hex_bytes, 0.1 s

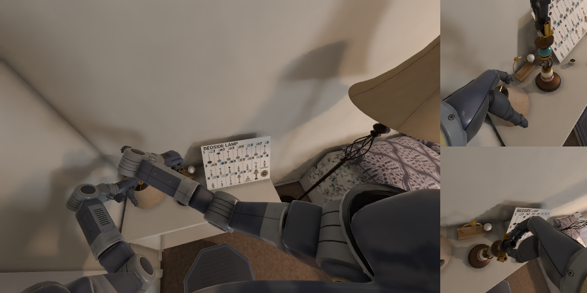R -208 569 345, 0 100 1, 53 -1 85, 14, tips 14 31 125, 23 60 125, 7 60 125, -10 43 56, -22 42 51. L -369 678 277, 20 98 -4, -21 0 -98, 96, tips 14 10 124, 24 -103 125, 6 -104 125, -10 -40 66, -22 -39 60. Base. Camera 901, 0 77 64, 100 0 0

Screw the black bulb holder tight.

8068007FF80B8037F7FF37EF7C280E8098117FF80382780A800800800800800800800800800800800800000800800800800800800800800800800800800800800800800800800
